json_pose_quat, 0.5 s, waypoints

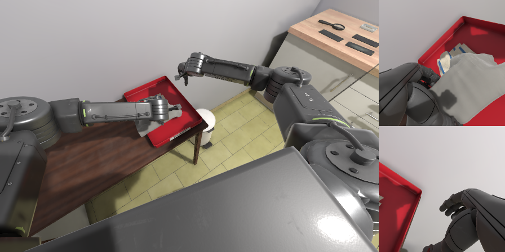R 656 -189 142, 17 1 -98, 98 3 17, 62, tips 12 2 104, 18 76 105, 3 77 105, -10 77 102, -23 78 91. L 507 -11 89, 2 1 -100, -97 -24 -2, 67, tips 14 1 105, 17 -78 105, 3 -78 105, -11 -77 102, -23 -74 92. Base. Camera 118 -24 630, 47 -17 -87, -34 -94 0
{"right": {"position": [0.656, -0.189, 0.142], "rotation": [0.059, 0.693, 0.715, 0.064], "gripper": 0.062, "thumb": [0.012, 0.002, 0.104], "index": [0.018, 0.076, 0.105], "middle": [0.003, 0.077, 0.105], "ring": [-0.010, 0.077, 0.102], "little": [-0.023, 0.078, 0.091]}, "left": {"position": [0.507, -0.011, 0.089], "rotation": [0.007, -0.787, 0.617, -0.004], "gripper": 0.067, "thumb": [0.014, 0.001, 0.105], "index": [0.017, -0.078, 0.105], "middle": [0.003, -0.078, 0.105], "ring": [-0.011, -0.077, 0.102], "little": [-0.023, -0.074, 0.092]}, "base": [0.000, 0.000, 0.000]}

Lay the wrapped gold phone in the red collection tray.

{"right": {"ring": [-0.011, 0.076, 0.102]}, "left": {"position": [0.504, -0.061, 0.035], "rotation": [0.005, -0.780, 0.626, -0.004], "gripper": 0.052, "thumb": [0.016, -0.050, 0.093], "index": [0.017, -0.050, 0.102], "middle": [0.004, -0.064, 0.104], "ring": [-0.011, -0.070, 0.102]}, "base": [0.000, 0.000, -0.001]}
